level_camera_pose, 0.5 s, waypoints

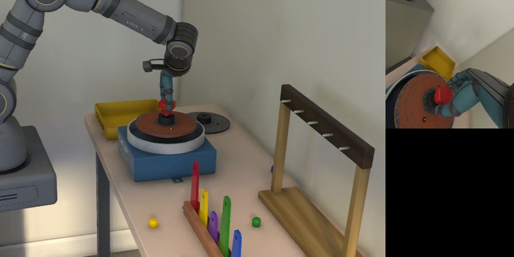R -36 578 1489, 0 100 0, -18 0 98, 50, tips 13 8 104, 17 70 105, 3 71 106. Base. Camera 742, 2 40 92, 100 -5 0
R491644622500600500482500598050t500500500i500500500m500500500 B500500500

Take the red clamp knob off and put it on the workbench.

R491645622500600500576500565050m501500500
